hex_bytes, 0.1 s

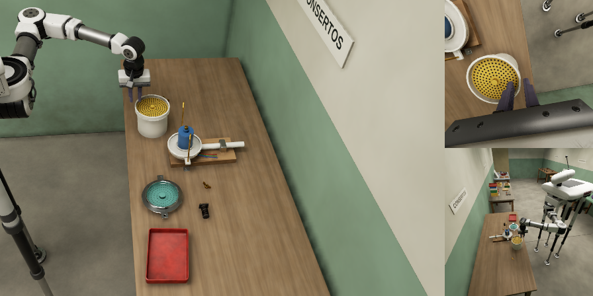R -204 1032 1178, 0 100 0, -98 0 -22, 20. Base. Camera 1200, 9 73 68, 99 -13 0

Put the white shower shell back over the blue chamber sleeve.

7FA80583A800800800D13800800800
